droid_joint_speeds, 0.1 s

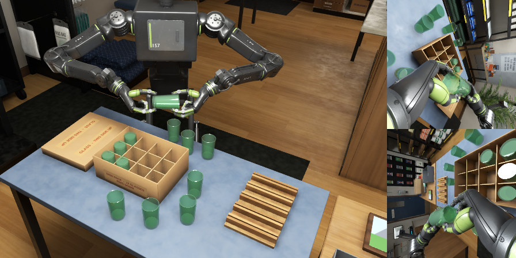R joints 52 56 -66 120 -114 24 -53, 467 -44 264, 3 100 4, 76 0 -65, 31, tips 15 15 125, 15 78 126, 6 44 74, -10 41 66, -22 39 60. L joints 47 56 -57 119 79 -30 112, 467 40 265, -1 -100 -1, -76 0 65, 48, tips 15 -15 124, 24 -79 125, 6 -77 125, -10 -43 56, -22 -42 51. Torso joints 464. Base. Camera 1606 72 981, -80 3 -60, 2 100 3

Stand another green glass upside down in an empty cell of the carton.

[-0.04, -0.06, 0.02, 0.00, -0.11, 0.04, 0.08, 0.84, 0.000, 0.000, 0.000, 0.010, 0.058, 0.000, 0.000, 0.000, 0.000, 0.000, 0.000, 0.000, 0.000, 0.000, 0.000, -0.02, 0.00, -0.01, -0.01, 0.01, 0.02, -0.03, 0.66, 0.000, 0.000, 0.000, 0.000, 0.000, 0.000, 0.000, 0.000, 0.000, 0.000, 0.000, 0.000, 0.000, 0.000, 0.000, 0.000, 0.000, 0.000, 0.00]
